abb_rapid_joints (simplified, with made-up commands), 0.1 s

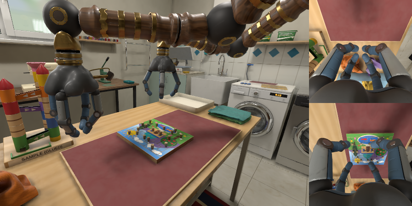R joints 46 57 -87 103 59 -100 -68, 630 -180 210, 0 0 -100, -52 85 0, 89, tips 0 -54 179, 54 0 178, 0 54 179, -55 0 179. L joints -50 63 93 97 -63 -91 -16, 657 246 180, 0 0 -100, -84 -54 0, 22, tips 0 20 179, 21 0 179, 0 -21 179, -21 0 179. Torso joints 480. Camera 261 460 388, 51 -80 -30, -84 -54 3
T_ROB_R: MoveAbsJ [46.4,57.4,-87.3,103.1,58.9,-99.6,-68.3], v10, fine, tool0;
T_ROB_R: g_MoveTo 88.9;
T_ROB_R: Set_thumb [0.0,-54.3,178.8];
T_ROB_R: Set_index [54.2,-0.1,178.5];
T_ROB_R: Set_middle [-0.3,54.2,178.6];
T_ROB_R: Set_ring [-54.7,0.1,178.8];
T_ROB_L: MoveAbsJ [-49.7,62.5,93.3,97.0,-62.7,-90.8,-15.6], v10, fine, tool0;
T_ROB_L: g_MoveTo 21.8;
T_ROB_L: Set_thumb [0.0,20.2,178.9];
T_ROB_L: Set_index [20.9,0.2,179.0];
T_ROB_L: Set_middle [-0.2,-21.2,179.2];
T_ROB_L: Set_ring [-20.8,0.1,178.9];
Set_torso [480.0];

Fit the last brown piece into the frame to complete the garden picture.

Stop;
